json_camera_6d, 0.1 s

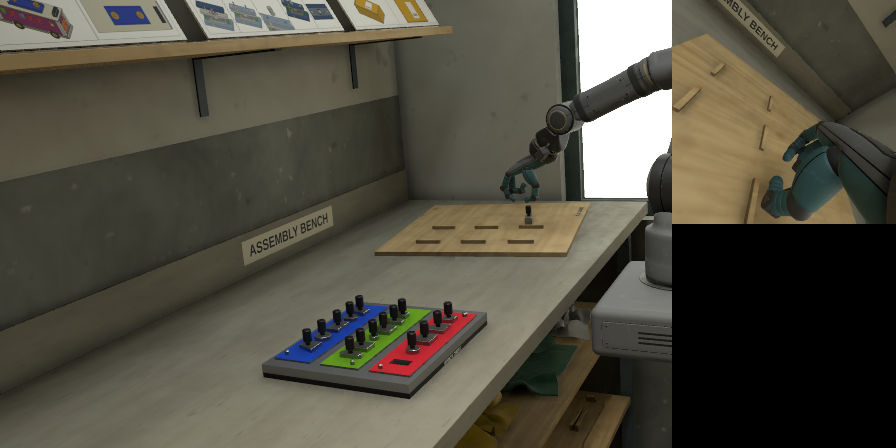R 409 -47 1756, 8 97 23, -69 -11 72, 13, tips 14 22 91, 14 57 92, 5 37 62. Base. Camera 433, -10 -97 -21
{"arm": {"position": [0.409, -0.047, 1.756], "rotation": [-0.722, 0.210, -0.660, -0.688, -0.112, 0.717], "gripper": 0.013, "thumb": [0.014, 0.022, 0.091], "index": [0.014, 0.057, 0.092], "middle": [0.005, 0.037, 0.062]}, "base": [0.000, 0.000, 0.000]}

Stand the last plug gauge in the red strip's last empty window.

{"arm": {"position": [0.434, -0.056, 1.790], "rotation": [-0.773, 0.202, -0.601, -0.629, -0.129, 0.766], "gripper": 0.013, "thumb": [0.014, 0.022, 0.090], "index": [0.014, 0.057, 0.092], "middle": [0.005, 0.037, 0.062]}, "base": [0.000, 0.000, 0.000]}
